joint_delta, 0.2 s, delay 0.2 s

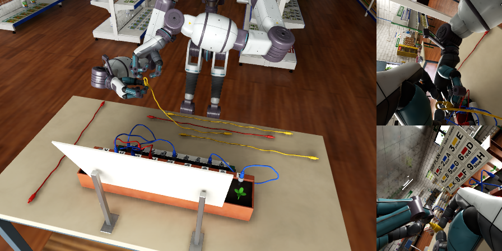R joints 32 13 8 85 96 -78 19, 699 -152 234, -26 97 1, 97 26 0, 0, tips 23 44 133, 27 70 135, 9 56 78. L joints 82 20 -76 106 35 -67 -2, 700 -160 277, 62 17 -76, -26 96 0, 13, tips 25 -35 133, 26 -81 135, 8 -54 93. Torso joints 552. Base. Camera 1590 176 861, -74 -13 -66, -20 98 4

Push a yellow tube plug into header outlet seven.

Rt501506498i501494497m500500500 L517475461475486462466501t500501500i500500500m500500500 B500500500
